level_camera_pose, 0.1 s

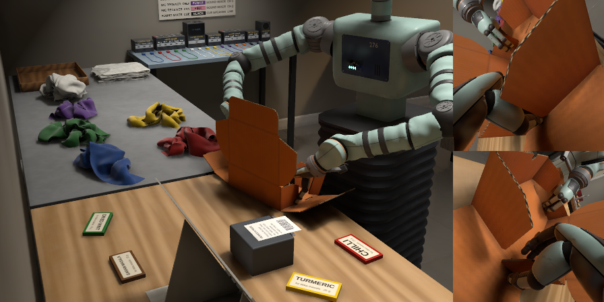R 37 651 1484, -27 94 -21, 61 0 -79, 32, tips 14 11 105, 18 56 105, 3 56 105. L 176 669 1308, -27 94 -22, 75 6 -66, 0, tips 13 -24 104, 17 -34 102, 4 -35 103. Base. Camera 686, -1 37 93, 100 2 0
R509663621473594479561500421032t500500500i500500500m500500500 L544667577473594478575506434000t500500500i500500500m500500500 B500500500

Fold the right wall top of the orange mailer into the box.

R508657622477595481560499420026t499507500 L544669576473594479575507434000t513474489i498510494m502514489
